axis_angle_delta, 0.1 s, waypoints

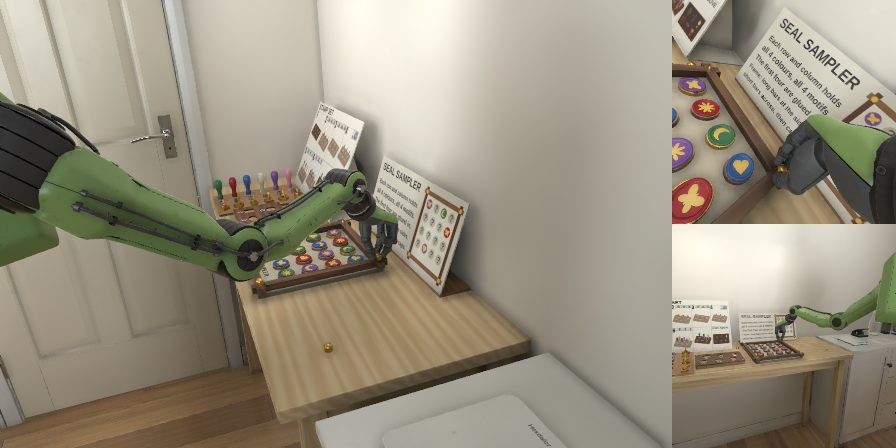R 720 -204 45, 0 0 -100, 99 -12 0, 9, tips 15 33 124, 24 56 125, 6 58 125, -10 40 62. Base. Camera -127 -817 561, 70 60 -39, 63 -77 -7

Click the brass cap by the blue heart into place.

position: 0.0 0.0 0.3; rotation: -0.83 -0.20 -0.51 0.5; gripper: 0.0; thumb: 0.0 1.1 -0.4; index: -0.1 -0.5 -0.2; middle: 0.0 -0.7 -0.2; ring: 0.0 0.1 -0.4
base: 0.0 0.0 0.0
